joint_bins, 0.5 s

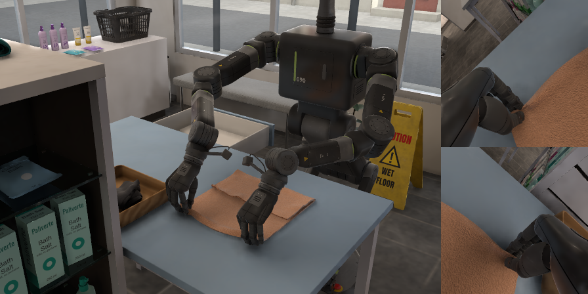R joints 80 10 -94 50 54 -51 54, 683 -62 817, 0 0 -100, 100 2 0, 2, tips 14 33 125, 20 51 126, 4 50 126, -12 47 121, -28 49 109. L joints 67 21 -64 56 44 -56 30, 683 166 816, 0 0 -100, -100 9 0, 2, tips 14 -31 124, 20 -47 124, 4 -50 125, -13 -47 122, -28 -49 109. Torso joints 279. Base. Camera 1556 759 1557, -71 -57 -41, -62 78 0

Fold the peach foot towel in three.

139 147 131 170 121 108 145 0 128 128 128 128 128 128 128 128 128 128 128 128 128 128 128 132 139 131 160 123 107 143 0 128 128 128 128 128 128 128 128 128 128 128 128 128 128 128 128 128 128 128
